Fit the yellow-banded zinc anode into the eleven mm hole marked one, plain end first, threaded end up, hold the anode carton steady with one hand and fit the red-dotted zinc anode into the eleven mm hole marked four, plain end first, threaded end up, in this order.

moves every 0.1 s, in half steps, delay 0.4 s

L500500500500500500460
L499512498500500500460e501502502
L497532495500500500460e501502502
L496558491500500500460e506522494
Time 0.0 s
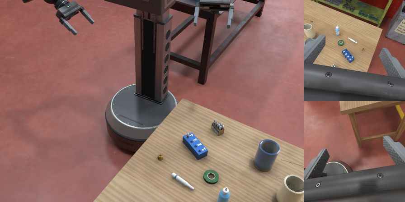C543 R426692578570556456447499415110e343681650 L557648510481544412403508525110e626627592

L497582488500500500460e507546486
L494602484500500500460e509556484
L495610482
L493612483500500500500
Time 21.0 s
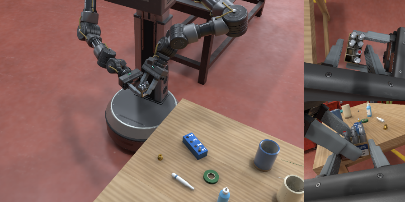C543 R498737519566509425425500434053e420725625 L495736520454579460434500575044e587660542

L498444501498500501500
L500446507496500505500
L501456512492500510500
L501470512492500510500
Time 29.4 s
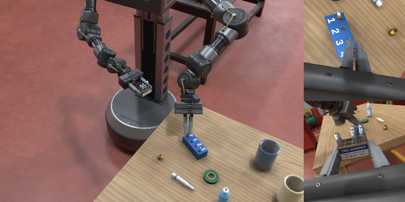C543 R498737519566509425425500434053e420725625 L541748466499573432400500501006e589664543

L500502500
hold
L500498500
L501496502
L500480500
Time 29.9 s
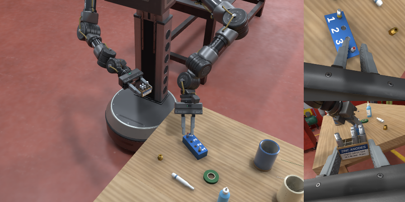C543 R498737519566509425425500434053e420725625 L541748466499573432400500501030e589664543

L498458501
L493430507500502500500
L487408513500506500500
L481400522502510499500
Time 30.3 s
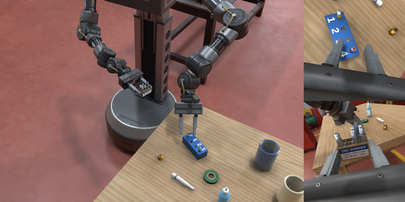C543 R498737519566509425425500434053e420725625 L541748466499573432400500501042e589664543

L471406532502514499500e516456509
L452432551503524498500
L436464569503532498500
L426484581504538499500
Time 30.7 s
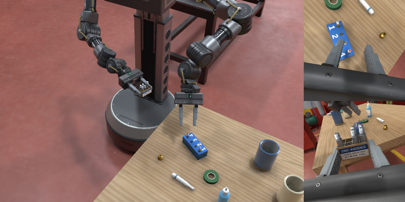C543 R498737519566509425425500434053e420725625 L539733468497573432400500504042e592659545

L426492583506538498500
L426494583506538498500
L423492583503538498500e493492493
L424492584503540498500e492492491
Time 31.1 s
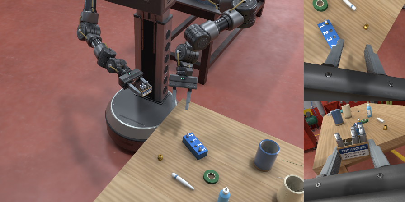C543 R498737519566509425425500434053e420725625 L530721479486574434402501521042e595653547

L426492583504540499500e489490491
L427494585506538498500
L427496585506538498500
L434506578503534498500
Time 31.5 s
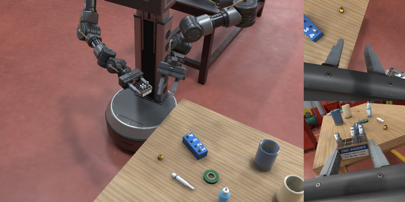C543 R498737519566509425425500434053e420725625 L515720495471576442411501546042e596652547

L444522567504530499500
L465542541503518501500
L487558516
L499560503500502500500
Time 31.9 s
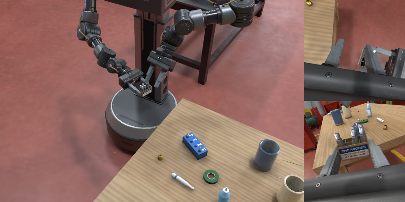C543 R498737519566509425425500434053e420725625 L501719512458578453426501567042e592650544

L503552501
L500542500
L498534501
L500520500
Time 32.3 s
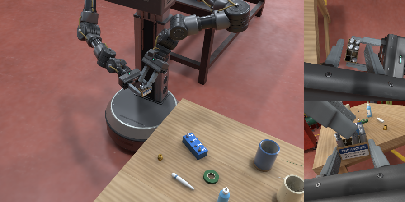C543 R498737519566509425425500434053e420725625 L495728519454579459434500575042e588655542

hold
hold
hold
hold
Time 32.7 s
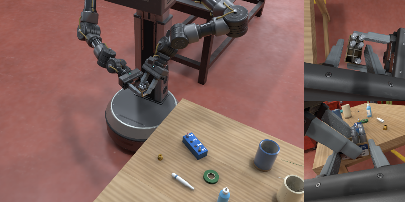C543 R498737519566509425425500434053e420725625 L495736519454579459434500575042e588661542

L498500501500500500495
hold
hold
L501498502500500500495
hold
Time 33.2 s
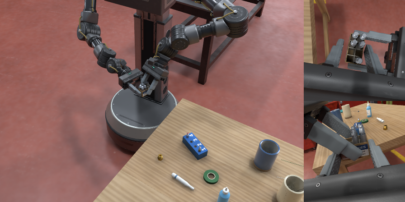C543 R498737519566509425425500434053e420725625 L495736519454579459434500575042e588661542

L500498500500500500495
hold
L500500500500500500495
L500500500
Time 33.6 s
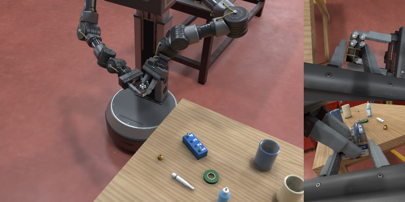C543 R498737519566509425425500434053e420725625 L495736519454579459434500575032e588661542

hold
hold
hold
R498500501500500500521
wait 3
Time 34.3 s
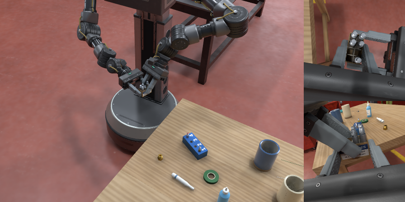C543 R498737519566509425425500434053e420725625 L495736519453579460434500575027e588661542

hold
hold
R494500509
R480500523
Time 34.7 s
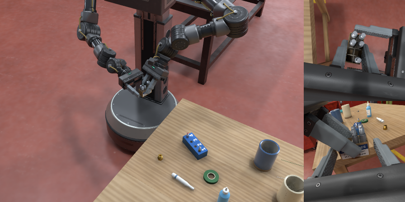C543 R498737519566509425425500434074e420725625 L495736519454579460434500575027e588661542

R465496541
R452492554
R443486562 L504498499500498500500
R439480567 L514500493500492500500e502492503
R445476561 L527500487500486500500
R458480549 L540500481500482500500
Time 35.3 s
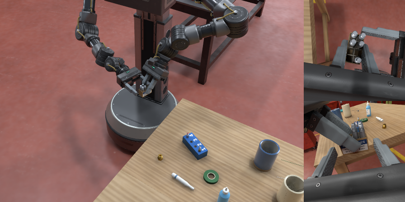C543 R494737523566509425425499434074e415728629 L495736519454579460434500575027e588661542

R474488529 L555504478500476500500
L565504471499470498500
R498498501 L570504468500468500500
L571504467498466501500
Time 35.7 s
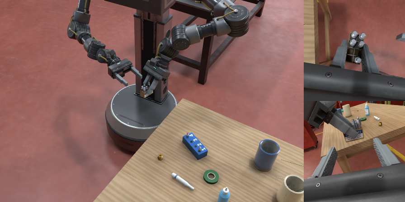C543 R483733536566509425425500434074e402732640 L498736518456579458431500572027e589660543

L573504468500466500500
L574504467499466498500
L573502468499466498500
L574504470500466500500
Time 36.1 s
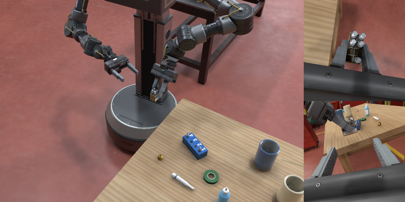C543 R480732540566509425425500434074e398732643 L510737512464579450418500558027e595660547

L573504468500466500500e512490511
L575504469500466500500
L574502470499466498500
L574504470499466498500
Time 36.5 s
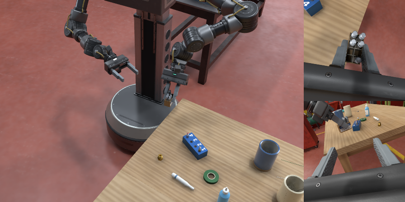C543 R480732540566509425425500434074e398732643 L524738505477579443407500537027e600660550

L574504470500466500500
L575504469500464500500
L574502470499464498500
L572502471499466498500
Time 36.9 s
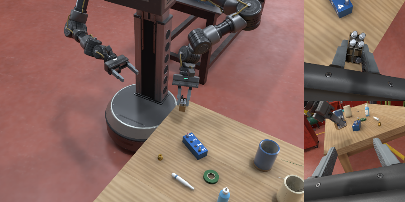C543 R480732539566509425425500434074e398733643 L539739499491579439401500514027e603658553

L573504473500466500500
L573506473500468500500
L568512476499470498500
L558522478499474498500e487502492
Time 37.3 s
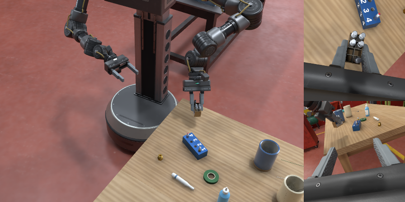C543 R480732539566509425425500434074e398733643 L554740492506579439400500490027e604658554

L544530483499478498500
R498500501 L534536487500482500500
L524544493500488500500
L514544496
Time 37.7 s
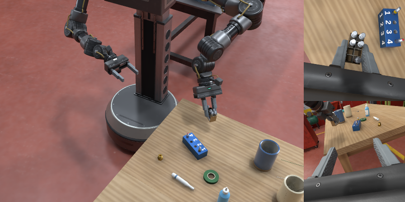C543 R480732540566509425425500434074e398733643 L568742486520579442405500468027e605659554

L503540501
L498534501
L498524501
L501518502
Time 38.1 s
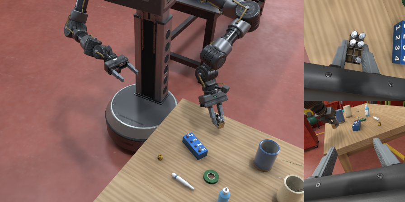C543 R479732540566509425425500434074e398733643 L576749483527579445410500456027e602661552

L498512501
L498506501
hold
hold
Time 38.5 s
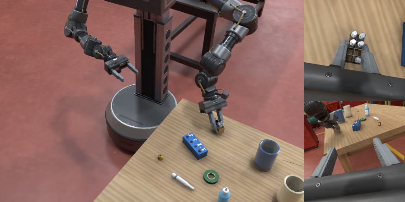C543 R480732540566509425425500434074e398733643 L576757483527579445410500456027e600664551

L500498500500500500519
hold
hold
hold
L500498500
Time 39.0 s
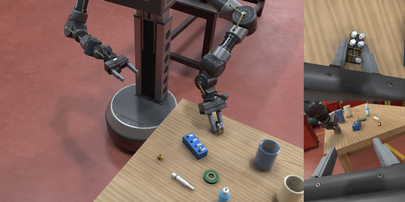C543 R480732540566509425425500434074e398733643 L576758483527579445410500456027e600665551

L500484500
L499466503
L498448504
L496440508
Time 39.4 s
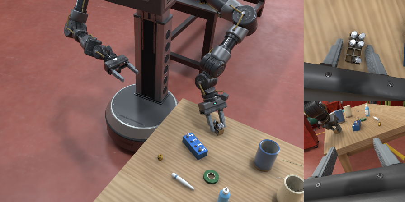C543 R480732540566509425425500434074e398733643 L576758483527579445410500456046e600665551

L486438526
L476440547
L468444560
L468450560
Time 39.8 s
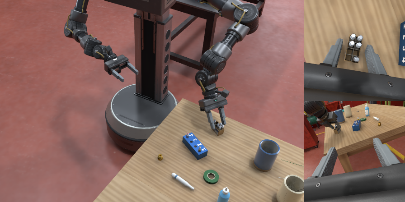C543 R480732540566509425425500434074e398733643 L576752483527579445410500456046e602662552

L475462548e492480491
L483474533e492484491
L492488517
L497496507
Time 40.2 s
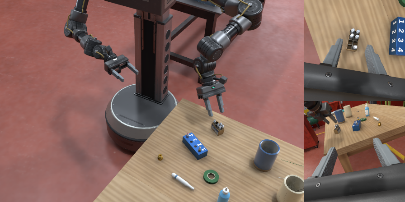C543 R480732540566509425425500434074e398733643 L572740491527579445410500456046e604659554

hold
hold
hold
hold
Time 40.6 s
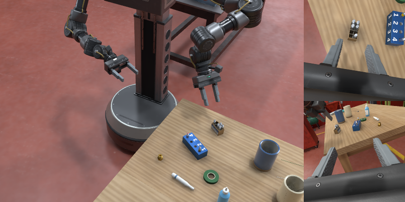C543 R480732540566509425425500434074e398733643 L569734499527579444410500456046e604656553

hold
hold
hold
hold
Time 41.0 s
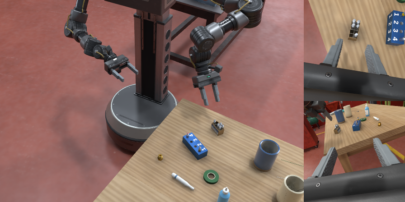C543 R480732540566509425425500434074e398733643 L569734499527579445410500456046e603656553

hold
hold
hold
hold
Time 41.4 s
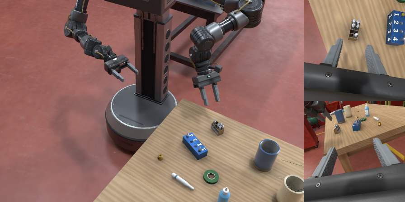C543 R480732540566509425425500434074e398733643 L569735499527579445410500456046e603656553

done
